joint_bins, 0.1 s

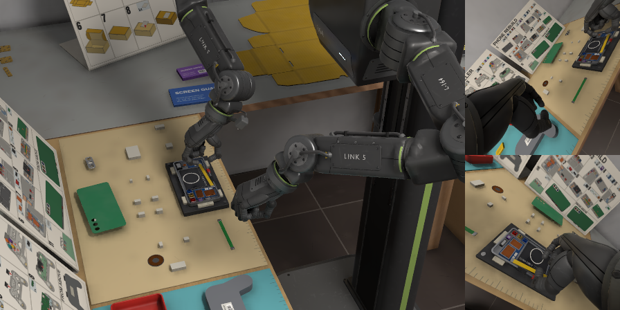R joints 87 16 -123 115 40 -73 124, 415 -9 56, -11 6 -99, 99 -10 -12, 10, tips 14 23 90, 15 56 92, 5 36 62, -8 34 55, -18 33 50. L joints 96 86 -124 134 43 -39 46, 396 271 127, 0 0 -100, -92 38 0, 1, tips 14 -29 91, 15 -49 92, 6 -36 62, -8 -34 55, -18 -33 49. Torso joints 818. Base. Camera 749 1248 1084, -24 -75 -61, -95 31 0

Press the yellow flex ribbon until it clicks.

126 122 128 126 126 123 131 16 128 132 128 128 124 128 128 128 128 128 128 128 128 128 128 128 128 128 128 128 128 128 2 128 128 128 128 128 128 128 128 128 128 128 128 128 128 128 128 128 128 128
